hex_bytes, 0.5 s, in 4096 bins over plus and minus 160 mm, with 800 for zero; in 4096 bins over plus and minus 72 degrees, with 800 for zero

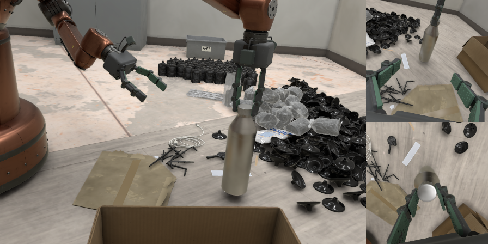R 200 293 832, 1 100 0, 84 -1 -53, 43. L -74 310 958, 79 50 -36, -42 0 -91, 124. Camera 609, 2 39 92, 100 -6 0

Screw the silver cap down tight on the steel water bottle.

77F4576D0800800800BFE8008008008008008001A0
